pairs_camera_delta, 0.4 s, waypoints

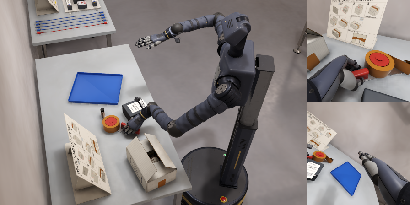R -21 -327 2156, -41 71 57, -87 -13 -47, 30, tips 56 103 75, 27 144 97, 4 153 102, -18 145 97, -40 124 84. L -178 152 2121, -56 34 75, 47 -61 63, 16, tips 16 -32 124, 22 -62 125, 4 -63 125, -11 -76 121, -27 -59 109. Base. Camera 1648, 2 -70 -71

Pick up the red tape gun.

R: position x=-1 y=+0 z=+1 rotation rx=+0.0 ry=+0.0 rz=+0.0 grip=-1 index index_x=+0 index_y=-1 index_z=+0 middle middle_x=+0 middle_y=+0 middle_z=+0 ring ring_x=+1 ring_y=+0 ring_z=+0 little little_x=+0 little_y=+0 little_z=+0 | L: position x=+1 y=-13 z=-11 rotation rx=+0.7 ry=+0.1 rz=-0.3 grip=-15 thumb thumb_x=+3 thumb_y=-33 thumb_z=-15 index index_x=-2 index_y=+22 index_z=-9 middle middle_x=+1 middle_y=+9 middle_z=-4 ring ring_x=-1 ring_y=+6 ring_z=+0 little little_x=+0 little_y=+2 little_z=-1 | base forward=+0 left=+0 turn_left=+0.0
